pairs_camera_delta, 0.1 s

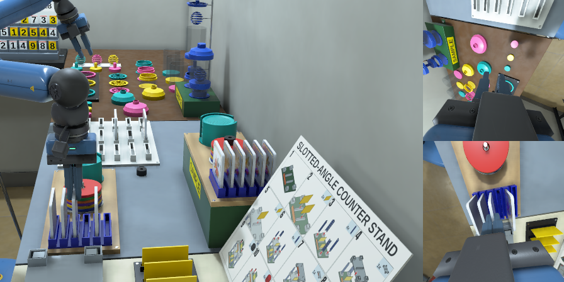R -283 105 1128, -5 93 37, 98 -2 19, 5. L -425 -299 1846, 29 80 53, -94 34 0, 22. Base. Camera 630, 5 -93 -37

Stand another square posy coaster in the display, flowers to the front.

R: position x=+0 y=+8 z=+3 grip=-5 | L: position x=+0 y=+0 z=+0 | base forward=+0 left=+0 turn_left=+0.0
